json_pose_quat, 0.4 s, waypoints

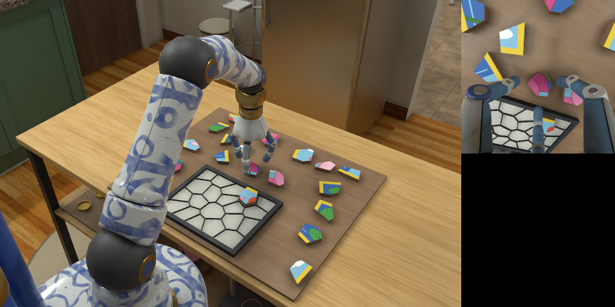R 560 82 49, 0 -1 -100, -12 -99 1, 68, tips 0 -42 147, 36 21 147, -36 21 146. Base. Camera -217 -460 828, 62 48 -62, 61 -80 -2
{"arm": {"position": [0.560, 0.082, 0.049], "rotation": [0.005, 0.998, -0.061, 0.001], "gripper": 0.068, "thumb": [0.000, -0.042, 0.147], "index": [0.036, 0.021, 0.147], "middle": [-0.036, 0.021, 0.146]}, "base": [0.000, 0.000, 0.000]}

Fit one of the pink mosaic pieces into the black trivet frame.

{"arm": {"position": [0.562, 0.080, 0.034], "rotation": [0.001, 0.998, -0.065, 0.003], "gripper": 0.056, "thumb": [0.000, -0.035, 0.147], "index": [0.030, 0.017, 0.147], "middle": [-0.031, 0.018, 0.147]}}
